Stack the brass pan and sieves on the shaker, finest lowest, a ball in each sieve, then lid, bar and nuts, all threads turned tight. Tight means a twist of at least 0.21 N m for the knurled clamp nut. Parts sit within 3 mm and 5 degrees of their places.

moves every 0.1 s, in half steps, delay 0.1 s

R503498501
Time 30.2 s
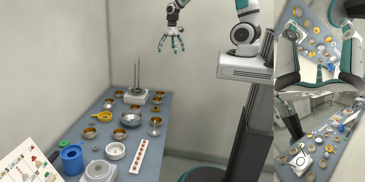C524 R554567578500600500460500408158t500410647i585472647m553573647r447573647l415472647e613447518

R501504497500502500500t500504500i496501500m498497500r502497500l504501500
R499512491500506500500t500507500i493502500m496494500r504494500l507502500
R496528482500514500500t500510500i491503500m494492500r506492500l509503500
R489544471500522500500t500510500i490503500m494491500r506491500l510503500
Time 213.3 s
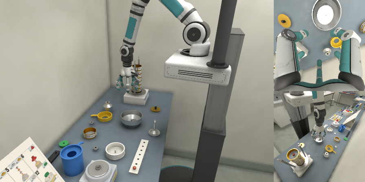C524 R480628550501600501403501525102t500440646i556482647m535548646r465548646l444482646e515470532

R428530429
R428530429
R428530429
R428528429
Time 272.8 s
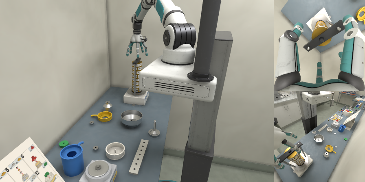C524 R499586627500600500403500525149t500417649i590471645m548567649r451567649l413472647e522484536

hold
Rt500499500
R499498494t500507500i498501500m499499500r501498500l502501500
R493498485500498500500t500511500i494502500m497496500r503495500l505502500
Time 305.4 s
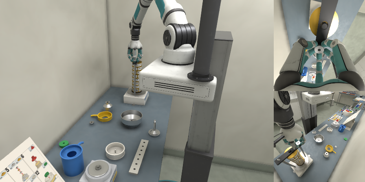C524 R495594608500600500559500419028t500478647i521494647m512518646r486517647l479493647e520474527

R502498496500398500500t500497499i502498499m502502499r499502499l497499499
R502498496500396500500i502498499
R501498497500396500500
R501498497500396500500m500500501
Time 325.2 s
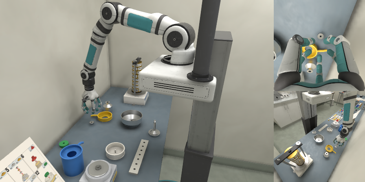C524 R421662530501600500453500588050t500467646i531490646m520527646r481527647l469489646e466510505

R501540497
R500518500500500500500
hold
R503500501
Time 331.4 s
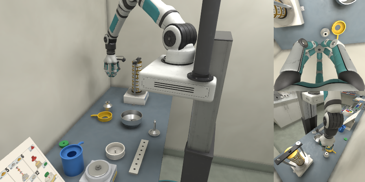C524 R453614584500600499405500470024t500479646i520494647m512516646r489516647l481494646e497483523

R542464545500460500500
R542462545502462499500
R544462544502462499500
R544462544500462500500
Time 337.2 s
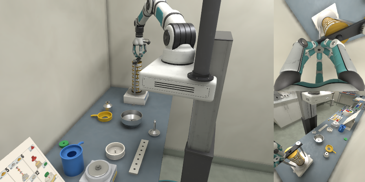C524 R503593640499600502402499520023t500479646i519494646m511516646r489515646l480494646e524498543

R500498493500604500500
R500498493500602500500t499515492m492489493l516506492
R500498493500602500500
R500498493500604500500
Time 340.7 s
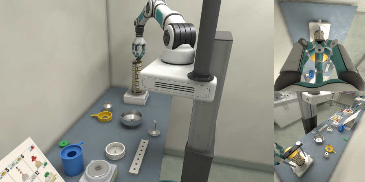C524 R503593639499600498542499409024t500480646i520495646m512517647r489516646l481494647e524502545

R500498496503492498500m500501500r500501500
R500498496503468498500t500500499i500500499m500501499r499501499l499500499
R501498494502430499500t500499499i500499499m501501499l498500499
R502498496500404500500t500498499i501498499m502501499r499502499
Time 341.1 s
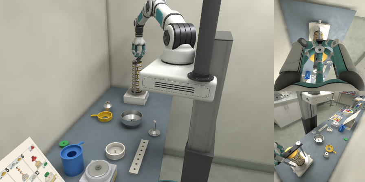C524 R503593639501600500552500415027t500478646i523495647m512519647r488518646l480494647e523500544

R501498497498396501500t500498500
R501498497499396503500t500499500r499501500
R502498496501396502500t500501500
R502496496500396500500t500501500
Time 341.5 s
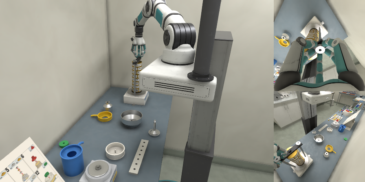C524 R503594639500600500598500482032t500476645i524493646m514520646r487519646l478494646e523500544

R501496497500394500500
R501498497500394500500t500499501m500501501r499501501l498499501
R502498496500396500500
R501498497500396500500
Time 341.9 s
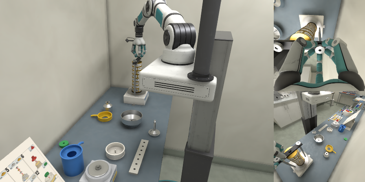C524 R503593639500600500588500548032t500477645i524493646m514520646r487519646l478494646e523500544

R501498497501396502500i500500501
R502498496500396500500t500499500i500499501r499500500
R502496496500396500500
R501496497500396500500
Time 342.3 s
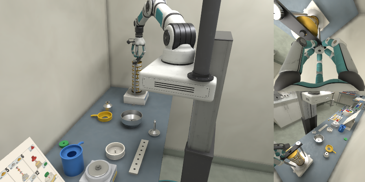C524 R503594639500600500529500596033t500476646i524493647m514521647r486520647l476493647e523500544

R501496497500396500500
R501498497500394500500m500499500
R501498497500394500500
R502498496500396500500
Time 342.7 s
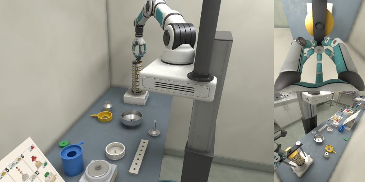C524 R503593639500600500444500583034t500475646i524492647m514521647r485520646l476493647e523500544

R502498496500396500500
R502496496500396500500
R501496497500396500500
R501498497500396500500
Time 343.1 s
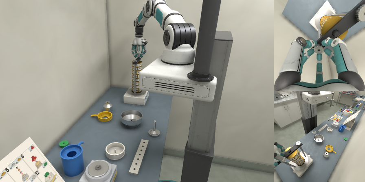C524 R503593639500600500404500530034t500475646i524492647m514520647r485520646l476493647e523500544

R500498496500396500500
R500498496501396502500
R501496497501394502500
R503496498500394500500
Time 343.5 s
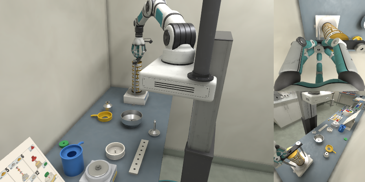C524 R502594639500600500416500446034t500475646i524492647m514520647r485520646l476493647e523500544

R502498496500396500500
R502498496500396500500
R501496497500408500500
R501496497500448500500
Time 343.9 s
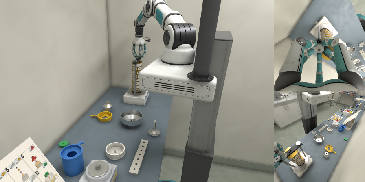C524 R503593639500600499478499402034t500475646i524492647m514520647r485520647l476493647e523501544

R500498496501484502500
hold
hold
R503498498502504499500t500501501i497501500m498497500r501498500l503500500
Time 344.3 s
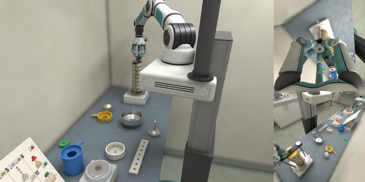C524 R503593639500600500492500400034t500475646i524492647m514520647r485520646l476493647e524500544

R503498498502508499500t500504501i495502500m497495500r503496500l505501500
R503498498500512500500
R501496497500522500500t500506500i494502500m496495500r503496500l506502500
R501498497500554500500t500501499i499500499m499499499r503496500l501500499
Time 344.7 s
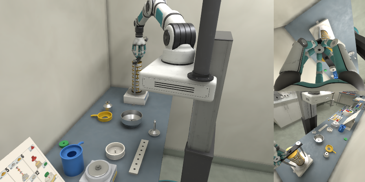C524 R503593639500600500485500401027t500478647i521493647m512517648r487517647l479494647e524500544

R502498496500586500500t500506497i492503496m494493496r504494497l508502496
R502498496500600500500t500511494i484505491m490487490r508488492l515504491
R502498496500602500500t500516491i479507487m487482487r512483487l521506487
R502498496500604500500t500515492i480507488r511484488l520506488
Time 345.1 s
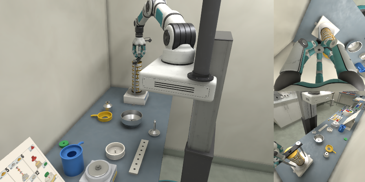C524 R503594639500600500437500422025t500479647i520493647m512516647r488516647l480494647e524500544

R502496496500604500500m488484489
R502496496500604500500i481506489
R502496496500604500500
R502496496500604500500
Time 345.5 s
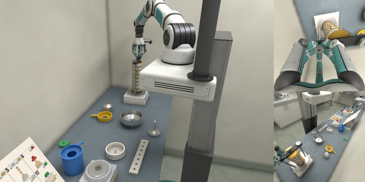C524 R503594639500600500401500488023t500479646i519494646m511516646r489516646l481494646e524500544

R501496494500604500500
R501496494500604500500
R501496494500604500500
R501496494500604500500
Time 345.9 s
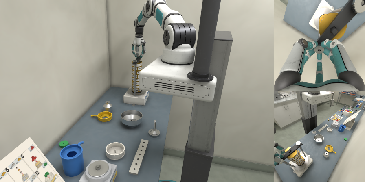C524 R503594640500600500427500568024t500480646i519495646m511516647r488516646l481494646e524500544

R501496494500604500500
R501496494500604500500
R501496494500604500500
R501496494500604500500
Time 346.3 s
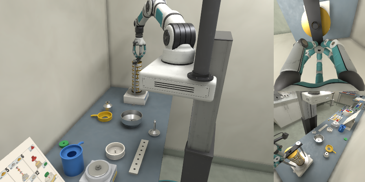C524 R503594640500600500486500599024t500480646i519495646m511516647r488516646l481494646e524500544

R501496494500604500500
R501496494500604500500i481504489m488483488r511483488l519506489
R501496494500602500500
R501496494500602500500
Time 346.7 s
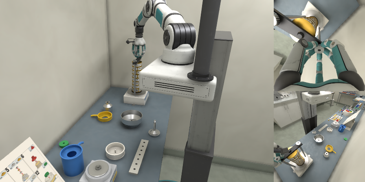C524 R503594640500600500567500575023t500480646i519494646m511516647r489516646l481494646e523500544

R501496494500604500500
R500496496500604500500
R500496496500604500500
R500496496501604502500
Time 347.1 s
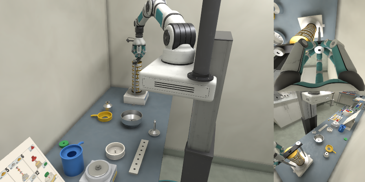C524 R503594640500600500599500517023t500480646i519494646m511515647r489516646l481494646e524501544

R500496496501604502500
R500496496500604500500
R500496496500604500500
R500496496500604500500
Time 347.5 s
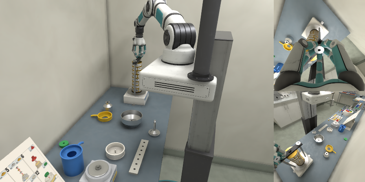C524 R503594639500600500576500435023t500480646i519494646m511515647r489516646l481494646e524500544

R500496496500576500500
R500496496500536500500
hold
hold
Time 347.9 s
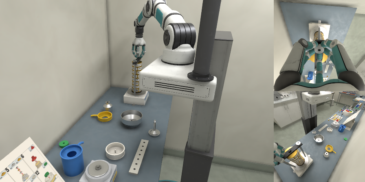C524 R503594639500600500540500408023t500479646i519494646m512515647r489516646l481494646e524500544

R501496497500498500500t500513493i481505490m488484489r509484490l518506490
R501494497500494500500t500506497i491502496m494492495r505492496l509503496
R501494497500492500500t500499500i500500501m500499500r501500500l501500500
R501494497500492500500i501500500m501500500r500501500l499500500
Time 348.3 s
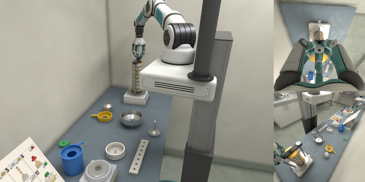C524 R503594639500600500542500409024t500479646i519494647m511515647r488516646l481494646e523501544

R501496497500486500500m501500500
R501498497500452500500t500499500i500499499m500500499r500500499l499500499
R502498496501418502500i500499499m501501499r499501499l499500499
R502498496501400502500t500497500i502498499m502502499r498502499l497499499
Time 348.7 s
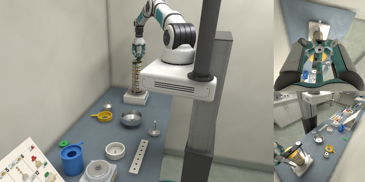C524 R503594639500600500557500418027t500478647i522494647m513517647r488517646l479493647e523501544

R501496497500398500500
R501496497500398500500
R501498497500398500500m501502500r499501501l499500501
R502498496500396500500
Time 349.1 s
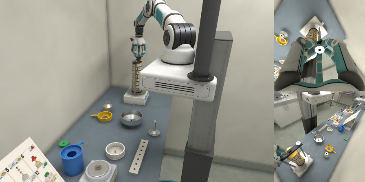C524 R503594639500600500598500479032t500475647i523492646m514519646r486519645l477492646e523501544

R501498494500396500500
R502496496500398500500r500501500
R501496497500398500500
R501498497500398500500l499500500
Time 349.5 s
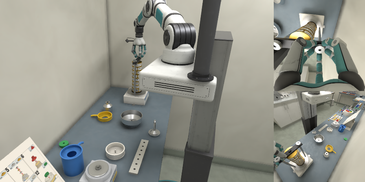C524 R503594639500600500585500553034t500475647i524492646m515521646r485520646l476493647e523500544

R501498497500398500500
R502498496500398500500
R502498496500398500500
R502498496500398500500
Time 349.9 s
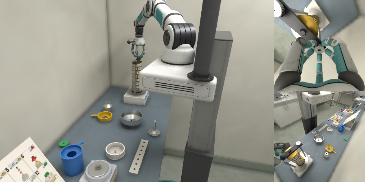C524 R503594639500600500525500597035t500475647i524492646m515521646r486521646l476493647e523500544

R501496497500396500500
R501496497500396500500
R501498497500398500500
R501498497500398500500
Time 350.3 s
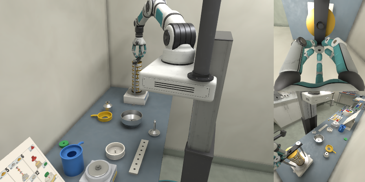C524 R503594639500600500442500582035t500475647i524492646m515521646r486521646l476493647e523500544

R501498497500398500500
R502496496500398500500
R501496494500398500500
R502496496500398500500
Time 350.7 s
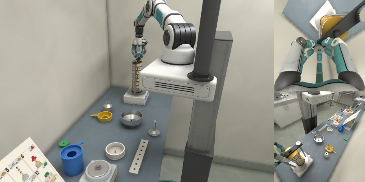C524 R503594639500600500404500529035t500475647i524492646m515521646r486521646l476493647e523501544

R501498497500398500500
R501498497500396500500
R501498497500396500500
R501498497500398500500
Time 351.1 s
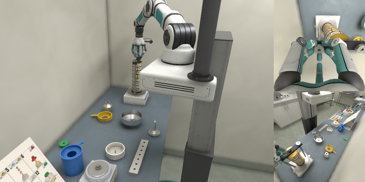C524 R503594639500600500416500446035t500475647i524492646m515521646r486521646l476493647e523501544

R502498496500398500500
R502496496501398502500
R501496497501404502500
R501496497500440500500
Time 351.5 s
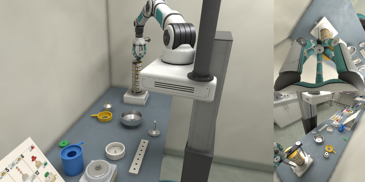C524 R503594639500600500468500405035t500475647i524492646m515521646r486521646l476493647e524500544

R500498496500478500500
hold
hold
R502498496500504500500t500502500i499501500m499499500r500499500l502500500
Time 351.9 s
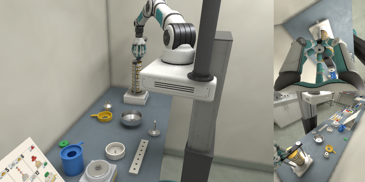C524 R503594639500600500494500400035t500475647i524492646m515521646r486521646l476493647e523500544

R502498496500508500500t500505500i496502500m497496500r502496500l505501500
R501498497500514500500t500505500
R501498497500522500500t500503500i496501500m497496500l505502500
R502498496500554500500t500499499m497496500r503496500l505502500
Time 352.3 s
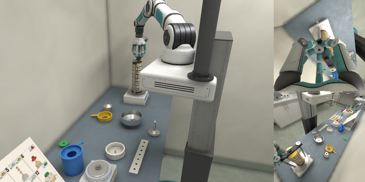C524 R503594639500600500486500401028t500478647i521493647m513518647r487518646l479493647e523501544

R502498496500586500500i500499500m499500500l501500500
R502498496500600500500t500502499i499501499m499499499r501500500l503500499
R502498496500604500500t500508498i492503496m494493496r504494496l510502495
R502498496500604500500t500513495i484506492m490487492r508488492l517504491
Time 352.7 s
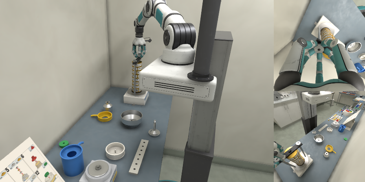C524 R503594639500600500431500427027t500477647i521493647m512517647r489517647l479495648e524501544

R502498496500604500500t500516492i480507488m488483488r511484488l522506486
R502496496500604500500i482506489l522505487
R502496496500604500500
R502496496500604500500i483506490l521503488
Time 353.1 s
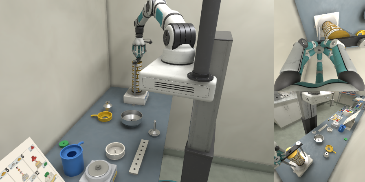C524 R503594639500600500401500487023t500480646i519493646m511516646r489516646l480496647e524500544

R501496494500604500500
R501496494500604500500
R501496494500604500500
R501496494500604500500
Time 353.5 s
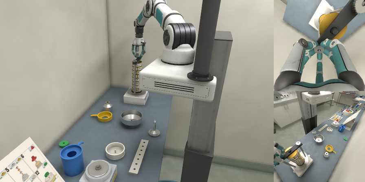C524 R503594640500600500420500560023t500480646i518493646m511516646r489516646l480496647e524500544

R501496494500604500500
R501496494498604501500i483507490m489484489r509484490l522502488
R501496494498604501500
R501496494500606500500
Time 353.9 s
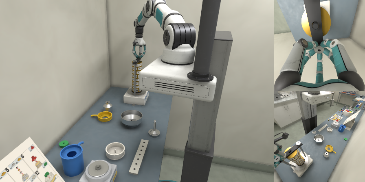C524 R503594640500600500485500599023t500480646i519494646m511516646r489516646l480496647e524500544

R501496494500606500500
R501496494500604500500
R500496493500604500500
R500496493500604500500
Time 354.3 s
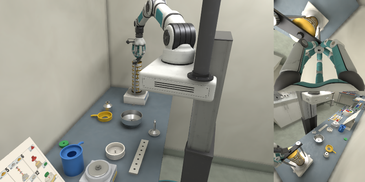C524 R503594640500600500566500575023t500480646i519494646m510516646r489516646l480496647e524500544

R500496493500604500500
R500496493500604500500
R500496493500604500500
R500496496500604500500
